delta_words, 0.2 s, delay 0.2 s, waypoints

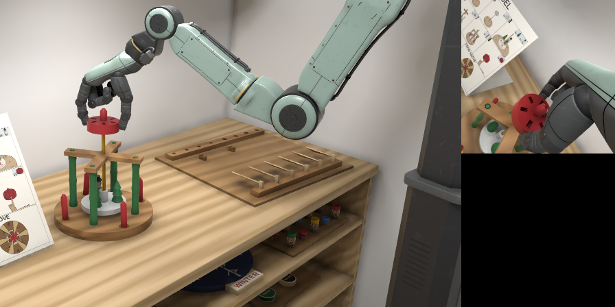R -252 483 1391, -2 100 -1, -99 -2 13, 43, tips 19 13 149, 19 97 150, 8 54 75, -14 52 67. Base. Camera 726, 3 36 93, 100 -7 0

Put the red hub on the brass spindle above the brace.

R up 6 tipaway 0 open 2t500499500i500502500m500499501r500499501 B500500500
